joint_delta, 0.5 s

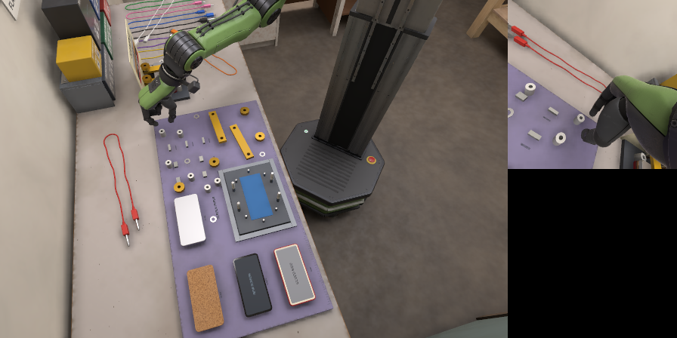R joints 27 24 72 -70 37, 602 -413 58, 0 0 -100, 74 -68 0, 15, tips 15 26 124, 15 68 125, 6 43 75, -10 40 67. Torso joints 804. Base. Camera 953 80 728, -44 -25 -86, -50 87 1

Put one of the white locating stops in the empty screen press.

R514498475513493501t500500500i500500500m500500500r500500500 B500500500
